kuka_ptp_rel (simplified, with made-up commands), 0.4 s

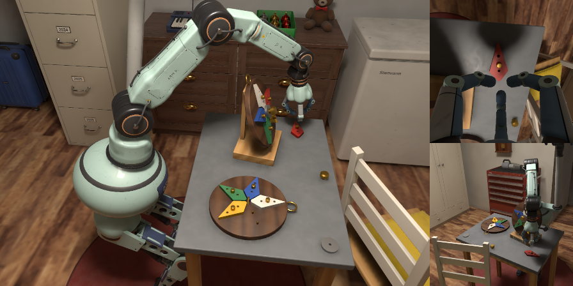R joints -23 29 84 -7 48 57, 535 228 82, 15 5 -99, 86 -50 11, 22, tips 0 -19 133, 16 9 132, -17 9 132. Torso joints 162. Base. Camera 289 -855 828, -6 77 -64, 100 7 0

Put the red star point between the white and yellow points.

PTP_REL {A1 -0.70, A2 0.49, A3 -0.84, A4 0.51, A5 0.94, A6 -0.33}
GRIP(21.8)
